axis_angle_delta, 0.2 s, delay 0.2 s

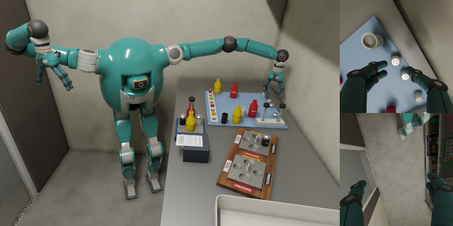R 271 -386 286, 0 0 -100, 50 87 0, 126, tips 0 -75 146, 12 74 147, -12 74 147. L 304 796 73, 0 -1 -100, 87 49 0, 39, tips 0 29 145, 12 -27 146, -12 -27 147. Base. Camera 1298 -195 707, -81 27 -53, 32 95 0

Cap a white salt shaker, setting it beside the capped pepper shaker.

right position: 0.0 0.0 0.0
left position: 0.0 0.2 -1.9; rotation: 0.83 -0.29 0.48 0.6; gripper: 3.8; thumb: 0.0 0.0 0.0; index: 0.0 0.0 0.0; middle: 0.0 -0.1 0.0
